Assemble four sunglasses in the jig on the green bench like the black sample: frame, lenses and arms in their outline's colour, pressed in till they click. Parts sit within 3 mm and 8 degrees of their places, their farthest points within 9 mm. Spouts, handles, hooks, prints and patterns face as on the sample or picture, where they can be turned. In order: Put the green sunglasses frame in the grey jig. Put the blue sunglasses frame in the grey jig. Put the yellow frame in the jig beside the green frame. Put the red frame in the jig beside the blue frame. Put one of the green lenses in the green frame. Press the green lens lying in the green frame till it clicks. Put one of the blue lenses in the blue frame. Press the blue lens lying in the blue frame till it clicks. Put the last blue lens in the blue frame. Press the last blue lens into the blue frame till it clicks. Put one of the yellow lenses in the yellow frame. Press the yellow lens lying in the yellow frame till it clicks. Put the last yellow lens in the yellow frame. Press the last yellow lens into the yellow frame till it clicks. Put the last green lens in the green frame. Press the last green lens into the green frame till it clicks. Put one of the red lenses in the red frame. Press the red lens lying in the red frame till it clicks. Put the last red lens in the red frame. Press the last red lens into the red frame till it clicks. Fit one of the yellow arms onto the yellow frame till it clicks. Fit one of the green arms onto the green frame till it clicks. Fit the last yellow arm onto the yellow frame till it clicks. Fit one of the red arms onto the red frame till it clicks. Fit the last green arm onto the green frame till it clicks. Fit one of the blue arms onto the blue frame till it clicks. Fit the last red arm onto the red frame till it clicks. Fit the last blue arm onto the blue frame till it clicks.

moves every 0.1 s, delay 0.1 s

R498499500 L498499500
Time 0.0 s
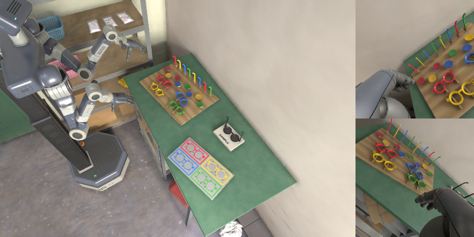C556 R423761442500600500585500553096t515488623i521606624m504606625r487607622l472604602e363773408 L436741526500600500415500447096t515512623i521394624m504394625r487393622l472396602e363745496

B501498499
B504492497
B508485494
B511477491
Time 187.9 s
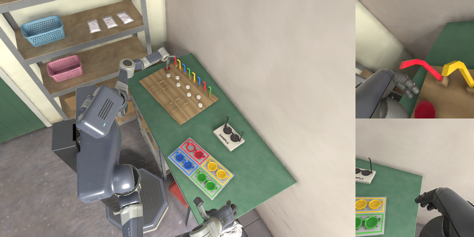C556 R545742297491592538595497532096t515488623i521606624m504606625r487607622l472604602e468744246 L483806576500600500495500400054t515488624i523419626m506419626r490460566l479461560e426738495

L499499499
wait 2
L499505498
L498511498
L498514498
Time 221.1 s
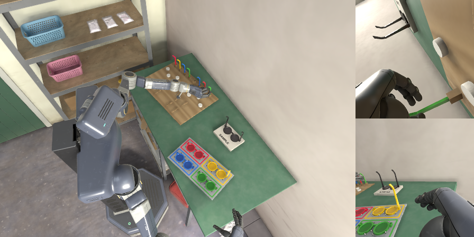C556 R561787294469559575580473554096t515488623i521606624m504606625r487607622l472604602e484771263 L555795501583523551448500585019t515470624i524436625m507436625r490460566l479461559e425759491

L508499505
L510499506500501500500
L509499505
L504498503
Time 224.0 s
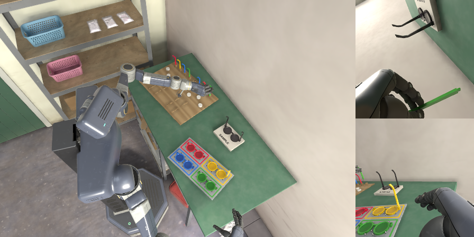C556 R561787293469559575580473554096t515488623i521606624m504606625r487607622l472604602e484771263 L556775485582523552447500585002t515463624i523446626m507446625r490459563l478461557e425746494

L490485448499499500500
L490485448499498500500
L490485449
L490485449500498500500
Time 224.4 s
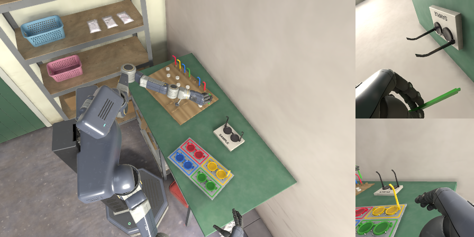C556 R561787294469559575580473554096t515488623i521606624m504606625r487607622l472604602e484771263 L552768461581524554444500583002t515463624i523446626m507446625r490459563l478461557e430748494

L490486449500498501500
L490487449500498501500
L491489449500498500500
L493491448500498500500e549504482
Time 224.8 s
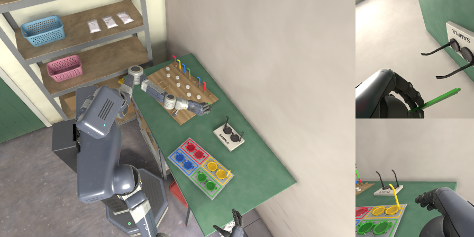C556 R561787293469559575580473554096t515488623i521606624m504606625r487607622l472604602e484771263 L548762438579525556442500582002t515463624i523446626m507446625r490459563l478461557e445750490

L495494447500498500500e554503475
L496497447499498500500e554505468
L497500447499498500500e553505460
L499503447500498500500
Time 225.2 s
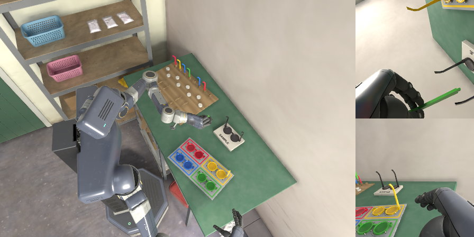C556 R561787293469559575580473554096t515488623i521606624m504606625r487607622l472604602e484772263 L546760415577525558440500580002t515463624i523446626m507446625r490459563l478461557e469751477

L501506447500498501500
L503510448500498501500
L504513448500498500500e532505448
L505515449e525504448
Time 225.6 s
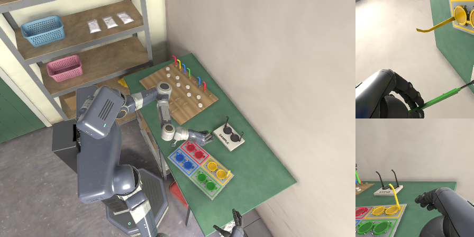C556 R561787293469559575580473554096t515488623i521606624m504606625r487607622l472604602e484772263 L548764391575526561437500578002t515463624i523446626m507446625r490459563l478461557e487755454

L506516450499499500500e519506449
L507518451499498500500e514507448
L507519451e509507448
L507519452500499500500e505505449
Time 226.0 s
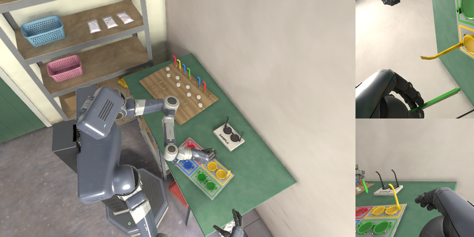C556 R561787293469559575580473554096t515488623i521606624m504606625r487607622l472604602e484772263 L552772368573527563435500576002t515463624i523446626m507446625r490459563l478461557e493757431

L508519452499499501500e502503449
L508519454499499501500
L507519458499499500500
L505520464
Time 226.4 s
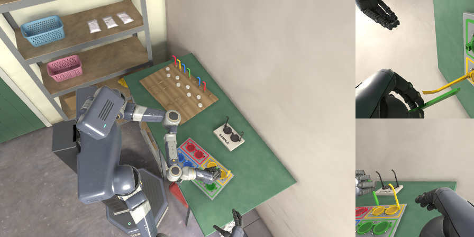C556 R561787293469559575580473554096t515488623i521606624m504606625r487607622l472604602e484772263 L556781347571528565433500574002t515463624i523446626m507446625r490459563l478461557e493759408

L504520470
L503518483
L501515496
L499508502500500500500
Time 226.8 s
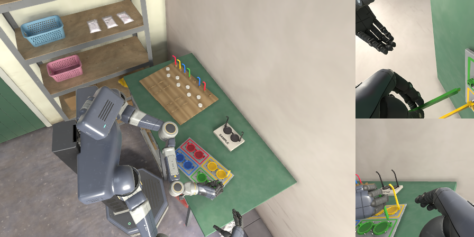C556 R561787293469559575580473554096t515488623i521606624m504606625r487607622l472604602e484772263 L558790336571528565432500574002t515463624i523446626m507446625r490459563l478461557e489762398

hold
hold
hold
hold
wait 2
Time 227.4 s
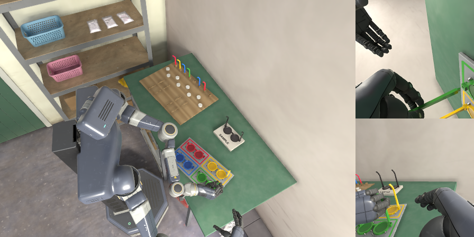C556 R561787293469559575580473554096t515488623i521606624m504606625r487607622l472604602e484772263 L558791337571528565432500574002t515463624i523446626m507446625r490459563l478461557e489762398

hold
L498499502
L498500502499499499500
L498501501
L498502500
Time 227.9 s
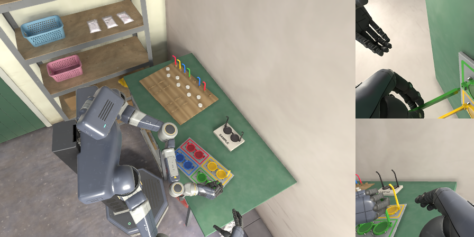C556 R561787293469559575580473554096t515488623i521606624m504606625r487607622l472604602e484772263 L557791337570528566432501573002t515463624i523446626m507446625r490459563l478461557e489762398

L499502501
L499502501
L499502501
L498502501
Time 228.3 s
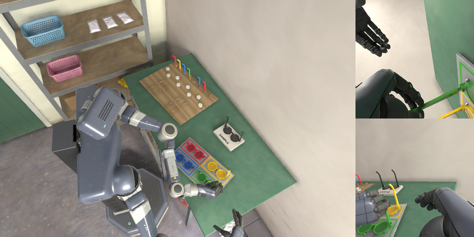C556 R561787293469559575580473554096t515488623i521606624m504606625r487607622l472604602e484772263 L558792337570528566432501573002t515463624i523446626m507446625r490459563l478461557e489763398

L498502501
L499502501
hold
hold
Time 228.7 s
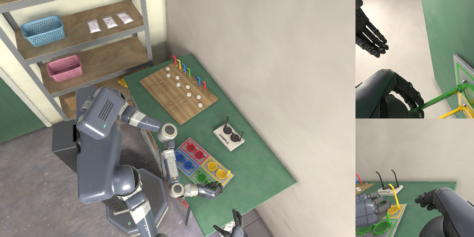C556 R561787293469559575580473554096t515488623i521606624m504606625r487607622l472604602e484772263 L558794337570527566432501573002t515463624i523446626m507446625r490459563l478461557e489763398

hold
L498499501500503500500t502486495i499507497m499505497r500500499l501500499
L498499502500506500500t504470486i497515493m498513493r500500498l500500498e504498512
L498499503501507500500t507457473i495522488m498520487r500500497
L499499502501507500500t508456471i494523487m499521487l501499498
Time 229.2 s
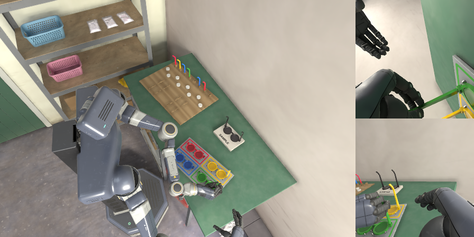C556 R561787293469559575580473554096t515488623i521606624m504606625r487607622l472604602e484772263 L557793337574527561436501577000t515461624i524447625m504447624r490459562l478460556e490763402

L499502501i494523487r500500497l501499498
L498503501i494524487m499521487l501499498
L498504501t507458472r500499497l500500498
L499506501l500500498
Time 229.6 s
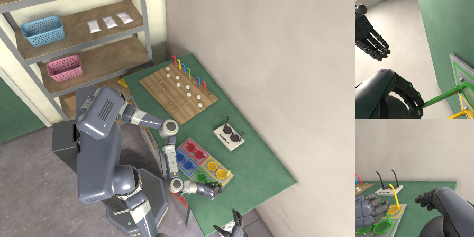C556 R561787293469559575580473554096t515488623i521606624m504606625r487607622l472604602e484772263 L557794337577527558440500580000t515460623i523447625m506447624r490459559l479459554e490763404

L499508501500500501500
L498508501
L498508502r500499499l500499499
hold
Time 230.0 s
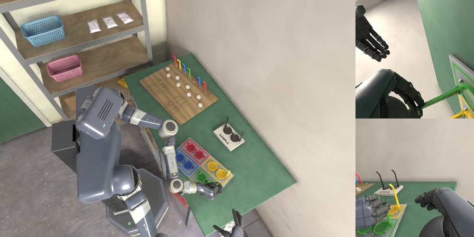C556 R561787293469559575580473554096t515488623i521606624m504606625r487607622l472604602e484772263 L558795337577526558440501580000t514460623i524447625m506447624r490458557l478459551e490764404

L498504501
L498500501
L498497501
L498496502
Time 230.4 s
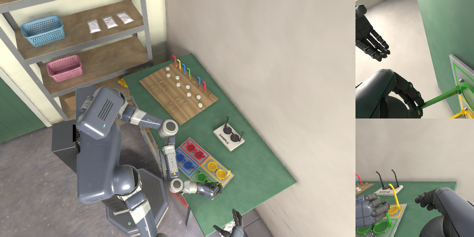C556 R561787293469559575580473554096t515488623i521606624m504606625r487607622l472604602e484772263 L558794337577527558440500580000t515460623i524447625m506447624r490457556l478458551e490763404

L498496502
hold
L498498500
hold
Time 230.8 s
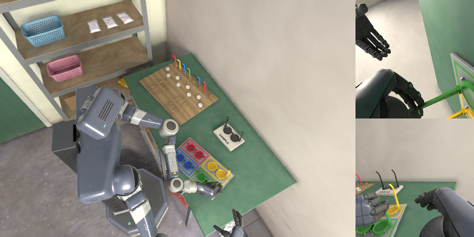C556 R561787293469559575580473554096t515488623i521606624m504606625r487607622l472604602e484772263 L557793337577527558440500580000t516460623i524447625m506447624r490457556l478458551e490763405

hold
hold
R497499495 L499500502498501500500
R495500486499502500500 L499501502497502500500t505467482i495519491m499517491
R492501474498505500500 L499501502498501500500t501488495i498507497m500506497
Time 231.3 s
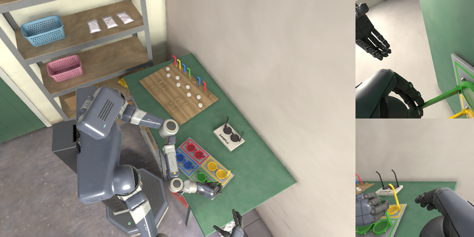C556 R560787291470559575580473553096t515488623i521606624m504606625r487607622l472604602e484771262 L557794337577529556441501581000t516460623i524447625m506447624r490457556l478458551e490764406

R489502463497507499500 L498500501t500501500i500499500m500499500
R488502454496509499500 L494499497t500502500i500498500m500498500
R487503451496509499500 L488499493t500502500i500497500m500497500
R487503454497508499500e494485489 L480500488t500503500i500496500m500496500
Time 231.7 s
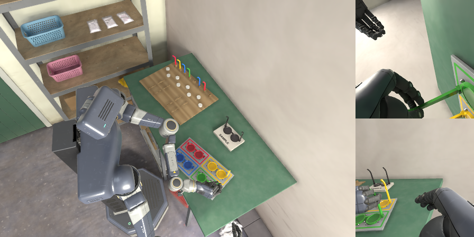C556 R557788274479563575586475545096t515488623i521606624m504606625r487607622l472604602e479768258 L556794336578529556441502581003t515463623i524444626m506444625r490457556l478458551e490764405

R489502459497507499500 L475500484t500507501i500491500m500491500r500501502l500500503e496500484
R492501471497506499500 L478499487i500493500m500493500r500502506l500501503e497498485
R494501484 L485499492m500496500r500500505l501502506
R497500493499501500500 L492499497r500501503l500501503
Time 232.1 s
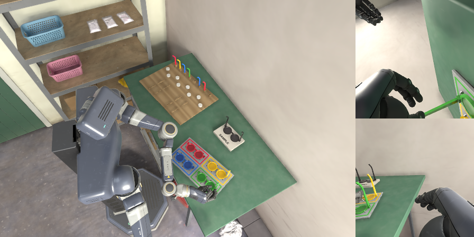C556 R553790257488565575590475537096t515488623i521606624m504606625r487607622l472604602e477764255 L547794330578529556441502581017t515469624i524436626m506436625r490459560l478459554e489764400

Lt500501500r500500502l500500503
Lr500500502l500500502
Lr500500502
Lr500500502
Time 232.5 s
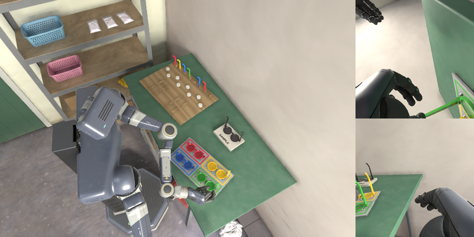C556 R553790256488566574590476537096t515488623i521606624m504606625r487607622l472604602e478763255 L546794330578529556441502581019t515470624i524436626m506436625r490459563l478460558e489764399

Lr500500502l500500501
R497499502 Lr500500502
R497498503 Lr500501501
Lr500501501l501501501
hold
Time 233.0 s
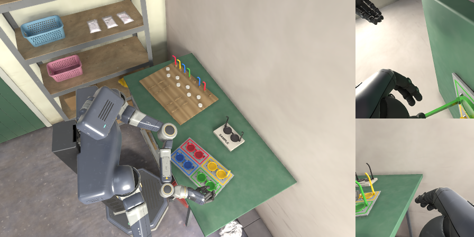C556 R553790257488566574590476537096t515488623i521606624m504606625r487607622l472604602e477764255 L546794330578529556441502581019t515470624i524436626m506436625r490460566l478460559e489764399

L499500500
hold
B499503501
B498514505
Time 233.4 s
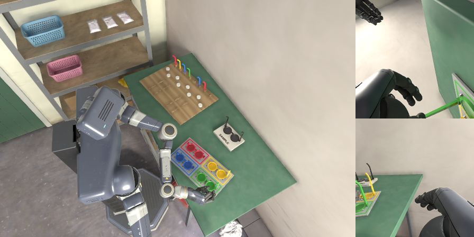C556 R553790257488566574590476537096t515488623i521606624m504606625r487607622l472604602e477764255 L546794330578529556441502581019t515470624i524436626m506436625r490460566l479461560e488764399

B495529509
B493542514
B491551517
B490556519
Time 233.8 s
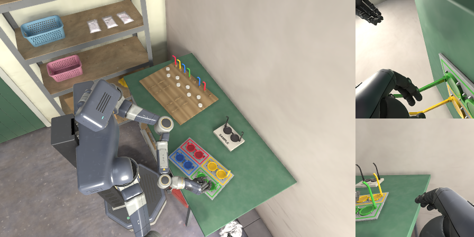C556 R550790278485566574588476540096t515488623i521606624m504606625r487607622l472604602e473764273 L540794351575529559438502578019t515470624i524436626m506436625r490460566l479461560e480764419

B490556518
B491551517
B493543514
B495532511
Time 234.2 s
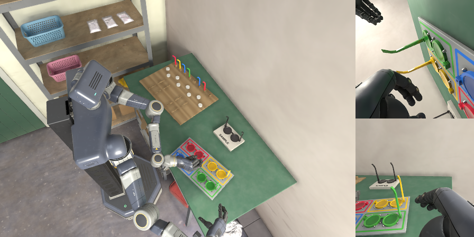C556 R543789307481566573586476545096t515488623i521606624m504606625r487607622l472604602e469764297 L530794379572529563434502575019t515470624i524436626m506436625r490460566l479461560e466764442

B497518506
hold
hold
hold
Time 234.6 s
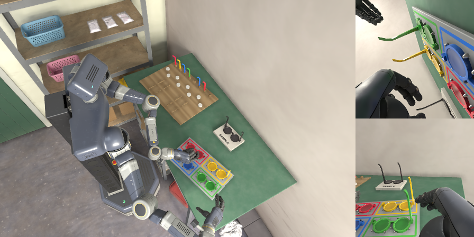C556 R542790312480566573586476546096t515488623i521606624m504606625r487607622l472604602e468763302 L528794384572529563433502574019t515470624i524436626m506436625r490460566l479461560e464764446

hold
hold
hold
hold
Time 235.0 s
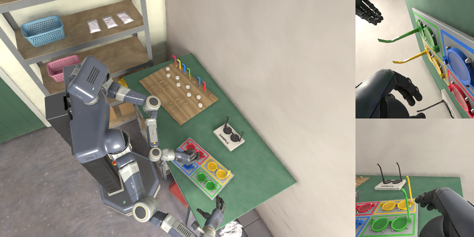C556 R542789312480566572586476546096t515488623i521606624m504606625r487607622l472604602e467764302 L528794384572529563433502574019t515470624i524436626m506436625r490460566l479461560e464764447

hold
hold
hold
L494499497
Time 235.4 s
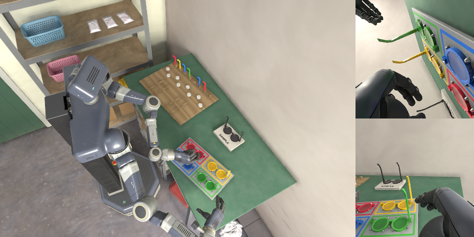C556 R543790312480566573586476546096t515488623i521606624m504606625r487607622l472604602e467764302 L528794383571529564433502574019t515470624i524436626m506436625r490460566l479461560e464764447

L488498494
L482496495
L479493501
L486488519500501500500
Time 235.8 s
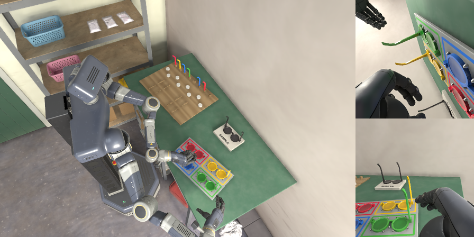C556 R542790312480566573586476546096t515488623i521606624m504606625r487607622l472604602e467764302 L522793381572529563433502575019t515470624i524436626m506436625r490460566l479461560e463765446

L495484538
L501483548501501499500e506495547
L504483550501501499500e504492549
L504483549501501500500e500491549
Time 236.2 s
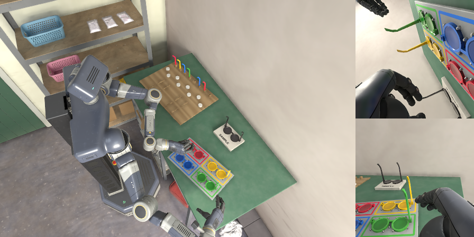C556 R543790312480566573586476546096t515488623i521606624m504606625r487607622l472604602e467764302 L522786400573528562435502576019t515470624i524436626m506436625r490460566l479461560e465763466

L504483549501501500500
L504482549
L504482550500501499500
L505483550e484488548
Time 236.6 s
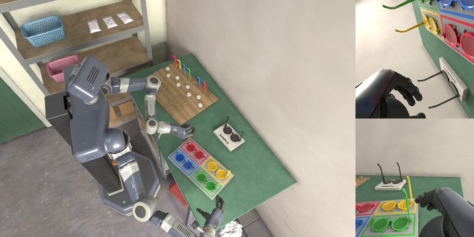C556 R542790312480566573586476546096t515488623i521606624m504606625r487607622l472604602e467764302 L524778422575528560437502578019t515470624i524436626m506436625r490460566l479461560e461760489

L505483550501501500500
L504482549501501500500
L504483549
L504483550500501499500e469484541
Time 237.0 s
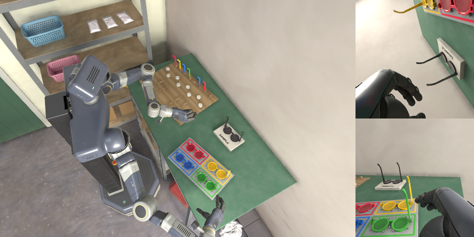C556 R542790312480566573586476546096t515488623i521606624m504606625r487607622l472604602e467764302 L526771444576527559438501578019t515470624i524436626m506436625r490460566l479461560e450755509

L503484551500502499500e464482540
L501487551e462483535
L500489551501501500500e461486529
L498492552501501500500e457488527
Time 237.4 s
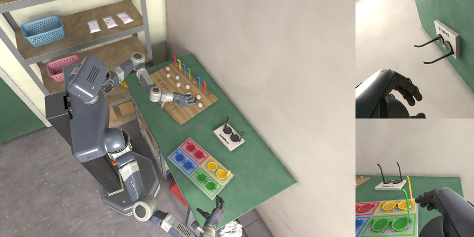C556 R542790312480566573586476546096t515488623i521606624m504606625r487607622l472604602e467763302 L527765467577526558440501580019t515470624i524436626m506436625r490460566l479461560e433747525

L495494552500501499500e454487524
L493498552500502499500e453489519
L491501552e451493516
L488504552501501500500
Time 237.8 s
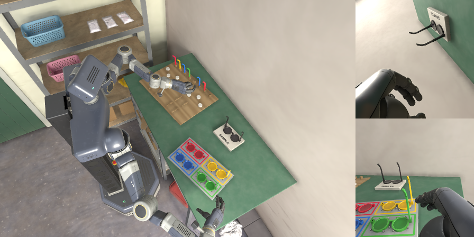C556 R542790312480566573586476546096t515488623i521606624m504606625r487607622l472604602e468763302 L525764490579525556442501581019t515470624i524436626m506436625r490460566l479461560e411743534

L486508551501501500500
L484512549500502499500
L483513548
L481516547500501500500
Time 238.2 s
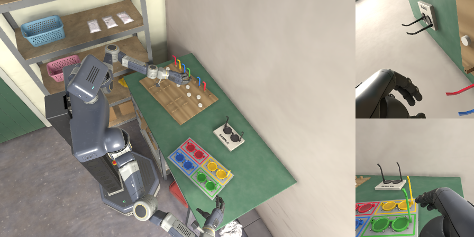C556 R542790312480566573586476546096t515488623i521606624m504606625r487607622l472604602e468763302 L518768512580524555444501583019t515470624i524436626m506436625r490460566l479461560e392744535

L480517545500501500500
L480518545501502500500
L480518545
L480518545500501500500
